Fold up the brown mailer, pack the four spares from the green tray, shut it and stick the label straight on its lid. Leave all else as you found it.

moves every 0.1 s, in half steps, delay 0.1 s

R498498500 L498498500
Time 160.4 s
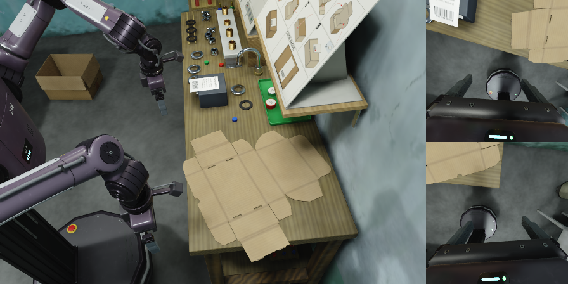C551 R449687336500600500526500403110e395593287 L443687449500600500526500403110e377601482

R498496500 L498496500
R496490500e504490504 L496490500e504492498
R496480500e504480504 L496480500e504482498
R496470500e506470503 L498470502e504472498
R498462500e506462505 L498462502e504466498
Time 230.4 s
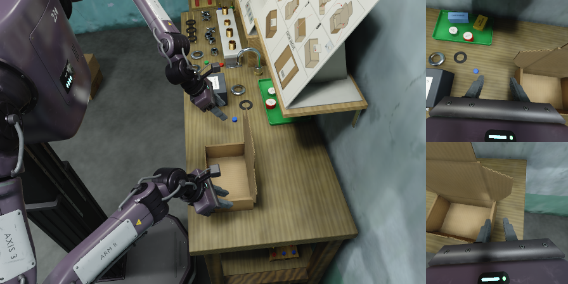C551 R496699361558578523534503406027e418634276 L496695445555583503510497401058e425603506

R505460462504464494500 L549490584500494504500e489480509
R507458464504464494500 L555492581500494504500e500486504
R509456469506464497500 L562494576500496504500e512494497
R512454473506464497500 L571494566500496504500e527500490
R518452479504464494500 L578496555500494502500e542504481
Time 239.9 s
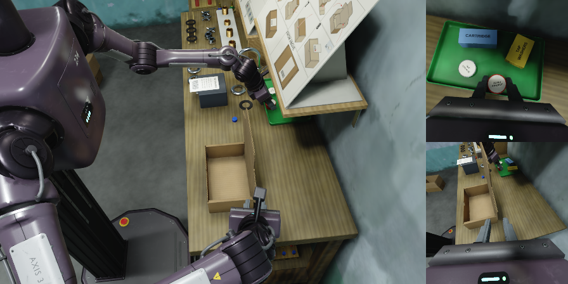C551 R513687351509562578599501488027e439634266 L541727480549587510519500402039e427664476

Le497524460
Le498522458
Le500518456
Le502516456
Le504514456
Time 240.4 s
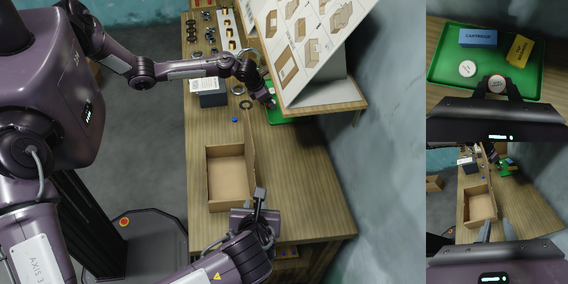C551 R513687351509562578599501488027e439635266 L542727480549587510519500402039e426670464

L492486497e497514464
L478458494e486512477
L463434487
L442426473500502500500
L425434461
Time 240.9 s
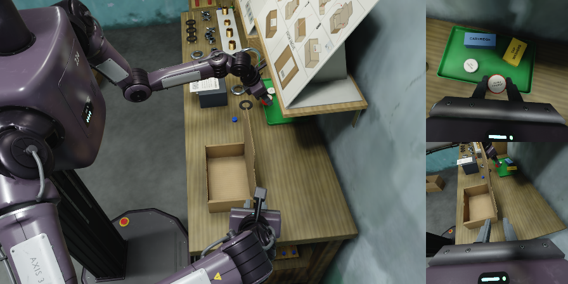C551 R513687351509562578599501488027e439634266 L536717478549587510519500402039e422674458

L416448453500504500500
L410458448
R498498502 L410462446500504500500
L413466442
L417468433498504500500
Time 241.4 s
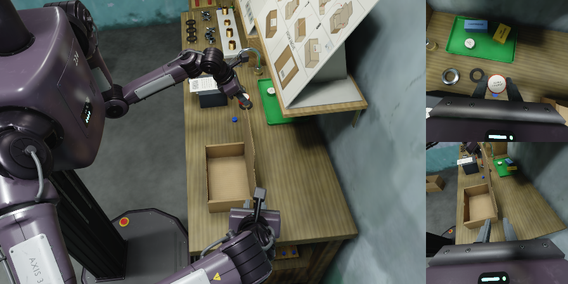C551 R513687351509562578599501488027e439635266 L510703463550586509516501401039e399680444

L428472422
L446476409500504500500
L458482400
R498498502498500500500 L471490393498504502500
L479498390498506502500
